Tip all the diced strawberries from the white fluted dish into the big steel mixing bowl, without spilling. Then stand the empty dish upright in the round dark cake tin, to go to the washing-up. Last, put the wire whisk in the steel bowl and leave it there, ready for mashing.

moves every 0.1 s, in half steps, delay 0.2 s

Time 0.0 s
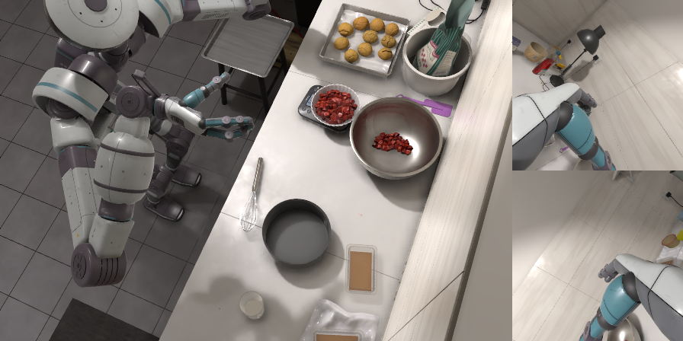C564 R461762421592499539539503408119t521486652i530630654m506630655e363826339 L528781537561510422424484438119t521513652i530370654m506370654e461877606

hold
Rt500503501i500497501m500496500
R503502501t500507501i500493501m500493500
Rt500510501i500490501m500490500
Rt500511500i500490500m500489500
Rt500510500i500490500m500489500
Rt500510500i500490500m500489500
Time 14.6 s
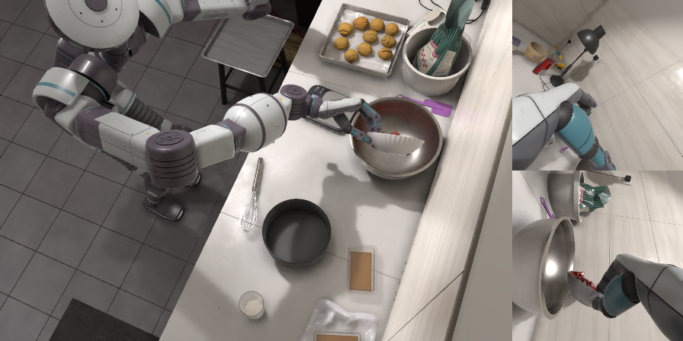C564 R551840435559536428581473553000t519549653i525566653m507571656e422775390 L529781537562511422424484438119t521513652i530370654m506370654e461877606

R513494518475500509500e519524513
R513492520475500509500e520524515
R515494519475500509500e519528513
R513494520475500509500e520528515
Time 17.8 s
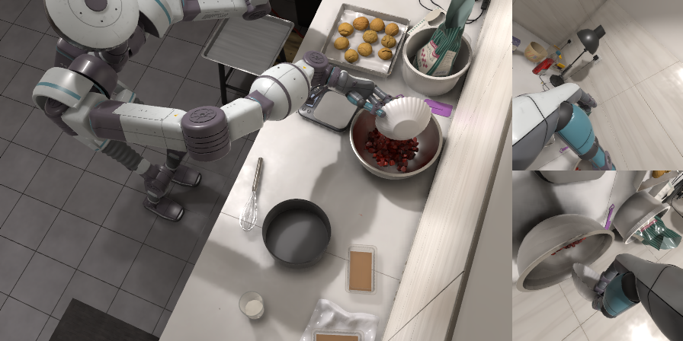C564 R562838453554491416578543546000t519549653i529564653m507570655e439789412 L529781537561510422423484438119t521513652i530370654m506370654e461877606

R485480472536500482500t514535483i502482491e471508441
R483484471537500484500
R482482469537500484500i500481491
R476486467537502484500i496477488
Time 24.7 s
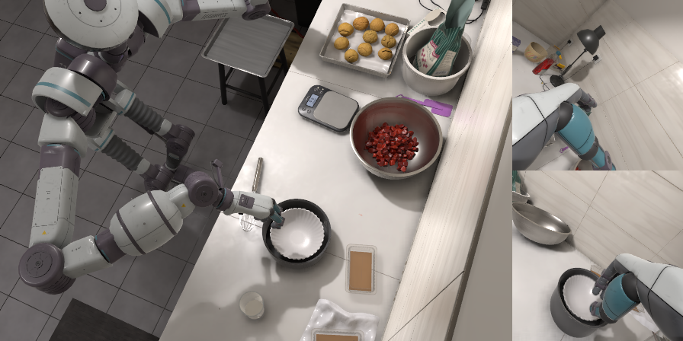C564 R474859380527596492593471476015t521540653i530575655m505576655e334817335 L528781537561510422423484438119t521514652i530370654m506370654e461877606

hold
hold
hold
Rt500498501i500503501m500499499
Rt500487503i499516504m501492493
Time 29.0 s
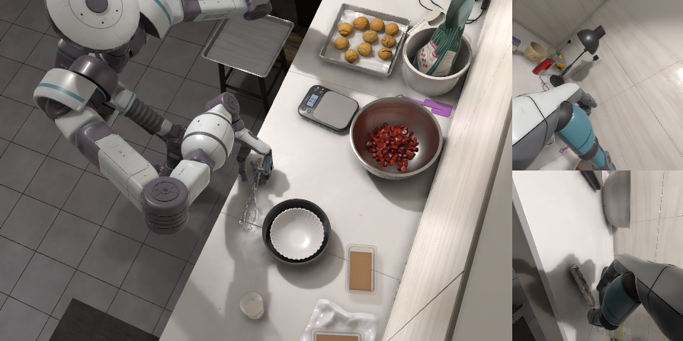C564 R462885425487567427598500482026t522525653i522590654m508554593e413800369 L528781537561511422424484438119t521514652i530370654m506370654e462877606

R500512500e508482512
R500514500e506494508 Le504502500
R500510500
R502508499
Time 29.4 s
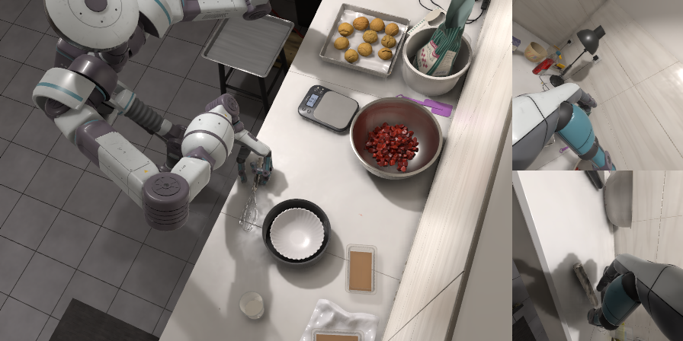C564 R461887425487567427598500482026t522525653i522590654m508554593e414797371 L528781537561510422424484438119t521514652i530370654m506370654e462877606

R496518502
R500512500
R502512499
R500512500
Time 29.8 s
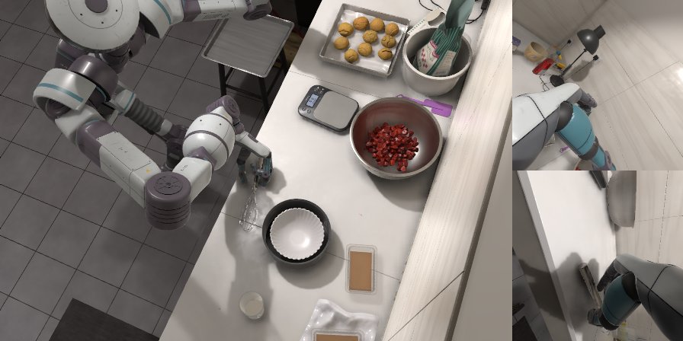C564 R461889425486567427598500482026t522525653i522590654m508554593e415799371 L528781537561510422424484438119t521514652i530370654m506370654e462877606

R498512501
R500500500
hold
hold
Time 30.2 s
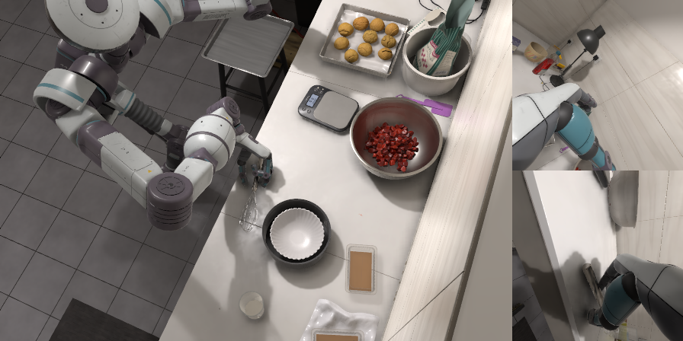C564 R461891425487567427598500482026t521526653i522590654m509554593e416800372 L528781537561510422424484438119t521514652i530370654m506370654e462877606

hold
hold
hold
R499498498t500501500
Rt500505500i500496500
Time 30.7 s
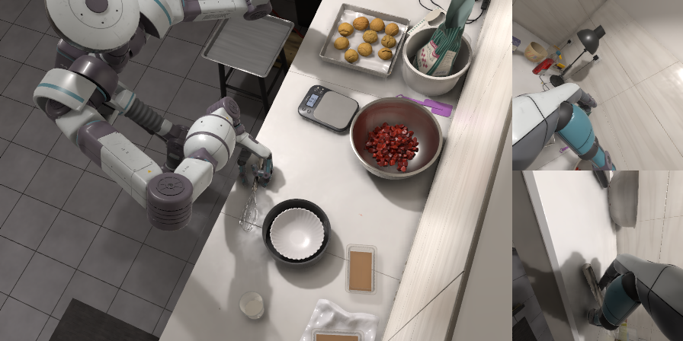C564 R461891425487567427598500482026t521526653i522590654m509554593e415800371 L528781537561510422424484438119t521514652i530370654m506370654e462877606

hold
Rt500504500i500496500
Rt500504500i501496500
Ri501496500
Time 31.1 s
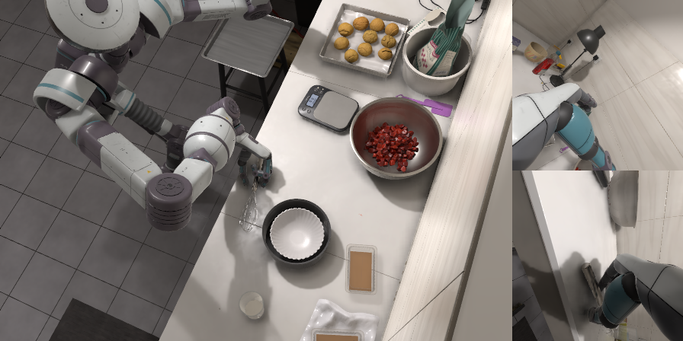C564 R461891425487567427598500482020t521530653i522587655m509554593e415800371 L528781537561510422424484438119t521514652i530370654m506370654e462877606

Rt500503500i501496500
Rt500503500i500496500
Rt500504500i500496500
Ri500496500
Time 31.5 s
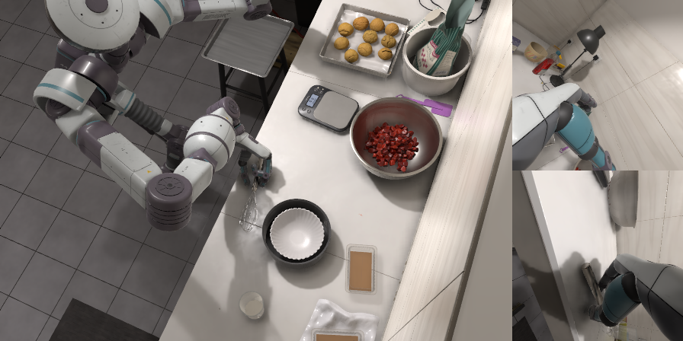C564 R461891425487567427598500482015t522533653i523583655m509554593e415800371 L528781537561511422424484438119t521514652i530370654m506370654e462877606

Rt499504500i500496500
Rt500504500i501496500
Rt500504500i501495500
R498498501t500504500i501495500
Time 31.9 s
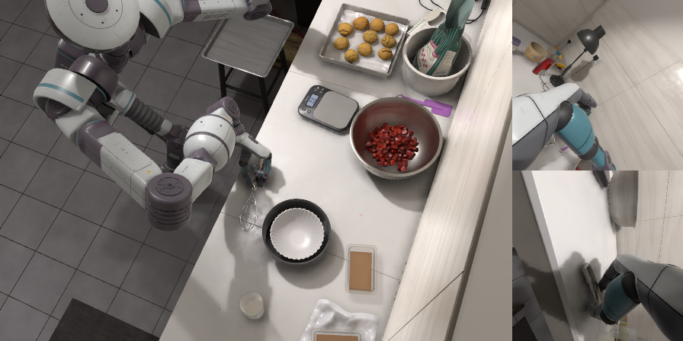C564 R461891425487567427598500482007t521538653i523578655m509554593e415800371 L528781537561511422424484438119t521514652i530370654m506370654e462877606

R498484501t500504500i501495500
R500464500t500504500i500499500
R503436501t501511496i502488496m500500499e487434506
R503416501t502524491i504475490m500500496e484406514
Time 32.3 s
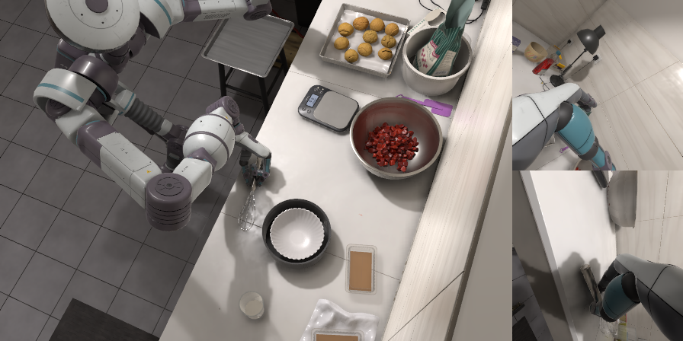C564 R461889425487567427598500482003t522541653i524575655m509554593e415799371 L529781537561511422424484438119t521514652i530370654m506370654e462877606

R503402503t504533485i506465483e475406509
R509398505500500500500i506467484m500500496e470424500
R517408508501496502500i506466484m500500496e471442500
R532412512500494500500t506531487m500500496e479450503
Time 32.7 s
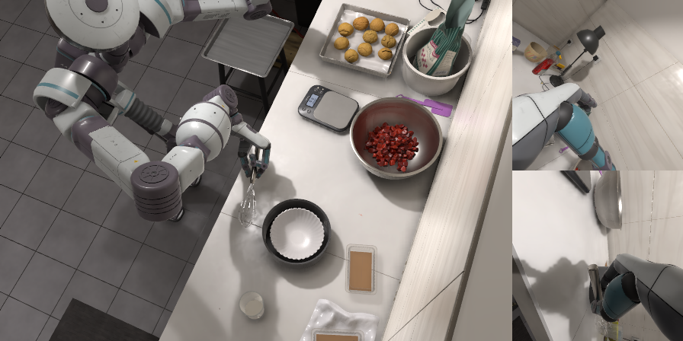C564 R462870425487567427599500483000t520545652i525573654m509554589e410781372 L528781537561510422423484438119t521514652i530370654m506370654e462877606

R549428517502490499500t507531487m500500496e489460509
R564442526502486499500e498466516
R580454532503482501500m500500496
R589462537503480501500
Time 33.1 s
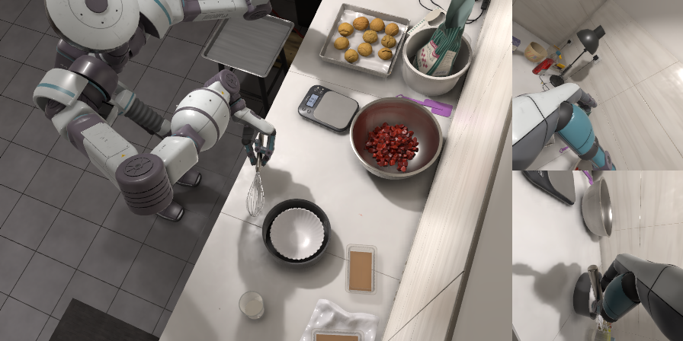C564 R471854429492568427599500490000t519544652i524573654m509554584e407772374 L528781537562510422424484438119t521514652i530370654m506370654e462877606

R598468538502478499500i506467484m500500496e523508518
R600474539502476499500
R601478540504476498500m500501498
R603478540504476498500
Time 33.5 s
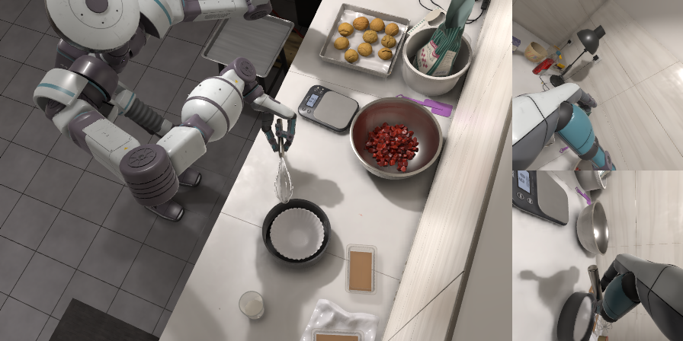C564 R490848437502568427600501504000t520544652i526572655m509554580e412772379 L528781537562511422424484438119t521514652i530370654m506370654e462877606

R604480541504474500500e527508525
R603486540504474500500e527510525
R603492540506474499500t508532486e529516526
R605498539508474499500e531524526
